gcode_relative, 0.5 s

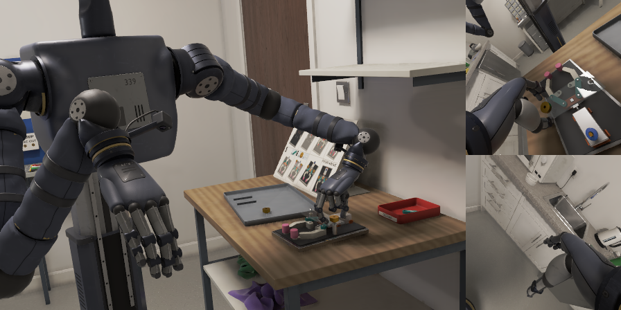R 469 -133 262, 0 0 -100, 100 0 0, 96, tips 15 -12 123, 21 106 124, 4 106 125, -13 107 122, -28 104 102. L 209 529 70, 0 0 -100, 24 97 0, 44, tips 15 -17 124, 23 -77 125, 6 -77 125, -10 -42 61, -22 -39 55. Base. Camera 1059 -403 524, -79 57 -20, 60 80 -9

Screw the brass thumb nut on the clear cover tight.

T2 G91 G1 X0.6 Y0.8 Z0.7 A-0.3 B-0.3 C59.5 S45.3
T2 M100 (ring) 0.1 0.8 3.6
T2 M100 (little) 0.0 -0.1 2.3
